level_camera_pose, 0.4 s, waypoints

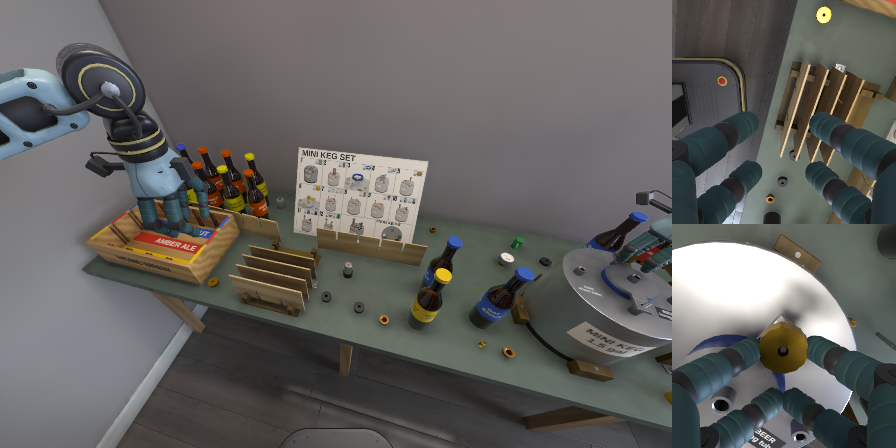R 651 418 304, 1 100 0, 95 -1 30, 23, tips 18 -20 131, 19 19 131, -19 6 127, -19 -7 128. L -264 298 304, 0 100 0, 0 0 100, 30, tips 18 23 131, 19 -23 131, -19 -23 131, -19 23 131. Base. Head 0 45. Camera 1370, 0 71 71, 100 0 0
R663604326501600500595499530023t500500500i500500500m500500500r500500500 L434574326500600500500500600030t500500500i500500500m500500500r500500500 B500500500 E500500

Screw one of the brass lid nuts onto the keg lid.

R659604327501600500585499448007t501511496i500483494m500496498r500505498 L434574326500600500500500600031r500501500
